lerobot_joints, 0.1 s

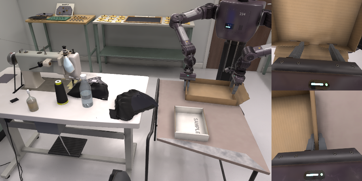R joints 81 36 -113 87 -46 -14 -65, 546 -152 718, 27 11 -96, 39 -92 0, 9. L joints 77 43 -102 106 -67 -14 -95, 410 137 749, 1 -9 -100, -92 -40 2, 74. Torso joints 678. Base. Camera 1809 282 1528, -69 -48 -54, -57 82 0
{"right_j1.pos": 80.8, "right_j2.pos": 35.5, "right_j3.pos": -113.0, "right_j4.pos": 86.7, "right_j5.pos": -46.2, "right_j6.pos": -13.9, "right_j7.pos": -64.6, "right_grip.pos": 9, "left_j1.pos": 76.6, "left_j2.pos": 42.6, "left_j3.pos": -102.4, "left_j4.pos": 106.4, "left_j5.pos": -66.9, "left_j6.pos": -13.8, "left_j7.pos": -95.0, "left_grip.pos": 67, "t1.pos": 677.9, "forward.pos": 0.0, "left.pos": 0.0, "turn_left.pos": 0.0}

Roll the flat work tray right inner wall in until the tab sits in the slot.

{"right_j1.pos": 78.5, "right_j2.pos": 42.0, "right_j3.pos": -114.6, "right_j4.pos": 94.2, "right_j5.pos": -31.8, "right_j6.pos": -22.2, "right_j7.pos": -70.3, "right_grip.pos": 6, "left_j1.pos": 76.0, "left_j2.pos": 42.5, "left_j3.pos": -102.9, "left_j4.pos": 106.2, "left_j5.pos": -65.9, "left_j6.pos": -14.9, "left_j7.pos": -95.2, "left_grip.pos": 69, "t1.pos": 677.2, "forward.pos": 0.0, "left.pos": 0.0, "turn_left.pos": 0.0}
